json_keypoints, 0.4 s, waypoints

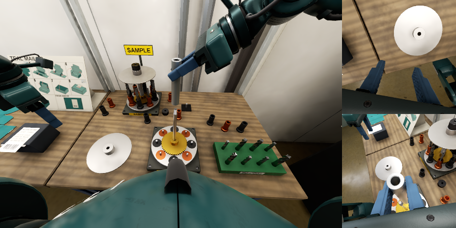R 381 4 356, 14 76 -64, 98 -19 0, 23. L 320 370 232, 0 0 -100, -50 -87 0, 50. Base. Camera 111 4 488, 69 3 -72, 4 -100 0
{"right": {"points": [363.3, -87.0, 432.3, 359.2, 7.8, 355.8, 401.8, -0.3, 355.7]}, "left": {"points": [319.9, 370.8, 351.9, 302.6, 340.0, 232.0, 337.5, 400.7, 231.8]}, "base": [0.0, 0.0, 0.000]}

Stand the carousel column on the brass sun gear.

{"right": {"points": [345.2, -89.0, 421.2, 352.5, 3.7, 344.6, 372.4, -0.1, 344.6]}, "left": {"points": [319.2, 370.7, 352.0, 302.1, 340.0, 232.1, 336.9, 400.6, 232.0]}, "base": [-0.2, 0.0, 0.000]}
